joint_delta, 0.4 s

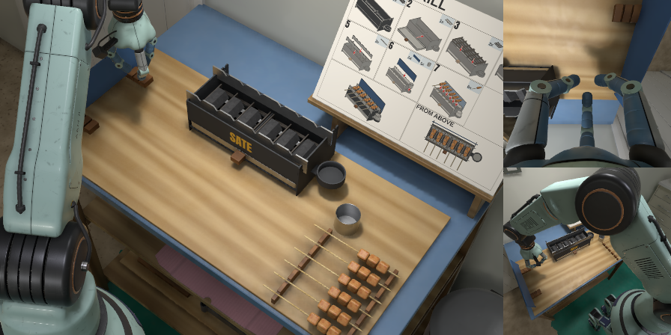R joints -30 38 85 -5 50 -27, 484 287 162, 1 1 -100, 51 86 1, 26, tips 0 -21 146, 18 11 146, -18 11 146. Torso joints 281. Base. Camera -260 -525 1242, 49 34 -80, 58 -82 0

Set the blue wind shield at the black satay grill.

R436566408493533385500t500500500i500500500m500500500
